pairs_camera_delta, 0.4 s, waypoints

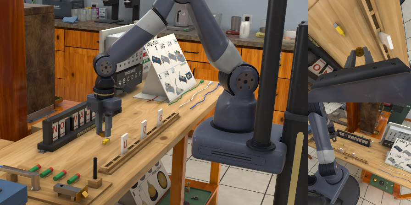R -165 96 1499, -5 96 28, 82 20 -54, 26. Base. Camera 1389, 5 -96 -28

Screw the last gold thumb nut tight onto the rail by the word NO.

position x=-16 y=-78 z=-22 rotation rx=+2.1 ry=-46.1 rz=-13.2 grip=-26 | base forward=+0 left=+0 turn_left=+0.0
